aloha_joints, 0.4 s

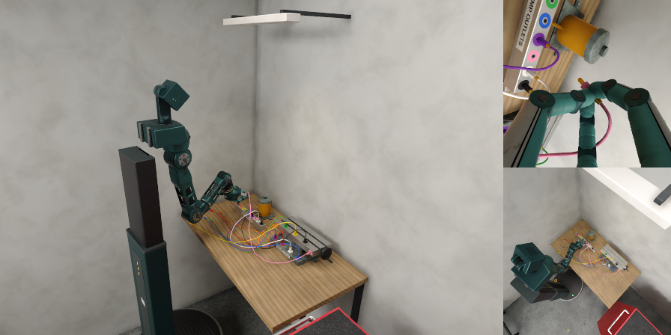R joints -6 5 125 2 -110 11, 527 36 1044, 86 0 -51, 51 -11 85, 0, tips 0 1 146, 9 5 151, -9 5 151. Torso joints 784. Base. Camera -559 -1319 1940, 59 71 -37, 77 -64 2
[-0.098, 0.084, 2.187, 0.042, -1.928, 0.192, 0.00, 0.000, 0.001, 0.146, 0.009, 0.005, 0.151, -0.009, 0.005, 0.151, 0.784, 0.000, 0.000, 0.000]

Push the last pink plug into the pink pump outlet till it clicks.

[-0.059, 0.191, 1.994, -0.011, -1.937, 0.172, 0.22, 0.000, 0.016, 0.133, -0.025, -0.015, 0.120, 0.025, -0.015, 0.119, 0.784, 0.000, 0.000, 0.000]
